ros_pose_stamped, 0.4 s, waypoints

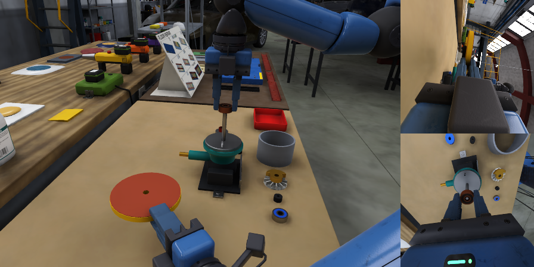R 511 -56 194, 0 0 -100, -97 -24 0, 31. L 523 230 95, 80 -59 0, 0 0 100, 10. Base. Camera 336 523 416, 34 -83 -44, -92 -39 1
right_pose: {position: {x: 0.5108, y: -0.0558, z: 0.1935}, orientation: {x: -0.787, y: 0.617, z: 0.000, w: 0.002}}
right_gripper: {position: 0.0307}
left_pose: {position: {x: 0.5229, y: 0.2301, z: 0.0950}, orientation: {x: 0.630, y: 0.319, z: 0.319, w: 0.632}}
left_gripper: {position: 0.0103}
base: {forward: 0.0000, left: 0.0000, turn_left: 0.000}

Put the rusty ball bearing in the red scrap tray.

right_pose: {position: {x: 0.5019, y: -0.1153, z: 0.2139}, orientation: {x: -0.787, y: 0.618, z: 0.000, w: 0.001}}
right_gripper: {position: 0.0003}
left_pose: {position: {x: 0.5229, y: 0.2301, z: 0.0954}, orientation: {x: 0.629, y: 0.318, z: 0.319, w: 0.633}}
left_gripper: {position: 0.0000}
base: {forward: -0.0001, left: 0.0000, turn_left: 0.000}
